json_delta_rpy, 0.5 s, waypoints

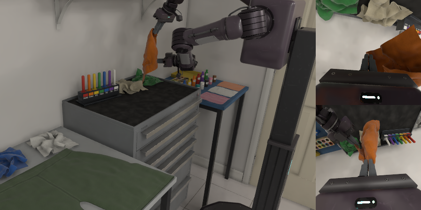R 607 53 1315, 50 0 -87, 14 99 7, 2. L 656 -10 1136, 94 31 -14, -32 95 0, 2. Base. Camera -232 1336 1545, 49 -78 -39, -83 -55 7

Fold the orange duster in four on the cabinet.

{"right": {"position": {"x": 0.0, "y": 0.0, "z": 0.1}, "rotation": {"roll": 0.0, "pitch": 0.0, "yaw": -0.1}}, "left": {"position": {"x": 0.1, "y": -0.1, "z": 0.0}, "grip": 0.00}, "base": {"forward": -0.1, "left": 0.1, "turn_left": 0.0}}
